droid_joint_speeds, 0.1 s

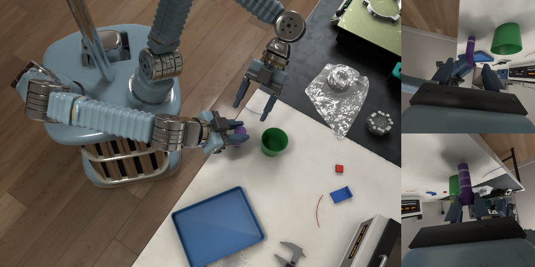R joints -38 53 29 57 5 49 -48, 420 374 96, -11 81 -57, -99 -13 0, 30. L joints 17 -16 -22 99 31 77 -89, 373 410 119, 59 -51 -62, 66 76 0, 67. Torso joints 255. Camera 778 202 958, -40 8 -91, 19 98 0

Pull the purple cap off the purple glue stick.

[0.05, -0.01, 0.02, 0.13, 0.01, -0.10, -0.05, 1.00, 0.00, 0.00, 0.00, 0.00, 0.00, 0.00, 0.00, 0.29, 0.000]
